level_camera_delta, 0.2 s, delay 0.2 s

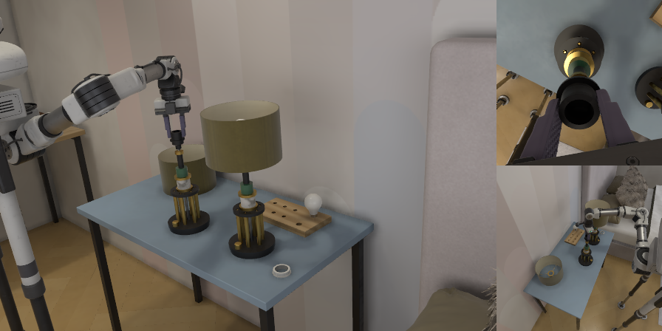R -279 457 1569, 0 100 0, 100 0 -3, 37. Base. Camera 802, -3 35 94, 100 8 0

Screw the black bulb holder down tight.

R500500500500498499511 B500500500
